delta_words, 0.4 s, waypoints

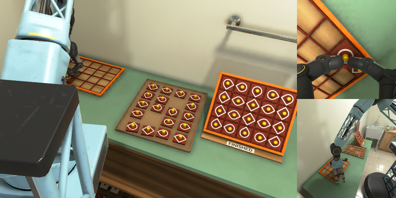R -356 731 1029, -7 100 -4, -92 -8 -38, 6, tips 0 -17 158, 30 111 167, 0 12 160, -30 111 167. Camera 772, 2 64 77, 100 -4 0

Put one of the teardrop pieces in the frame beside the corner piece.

R left 1 down 1 away 1 tipaway 0 close 6t500501499i500500500m500497499r500500500
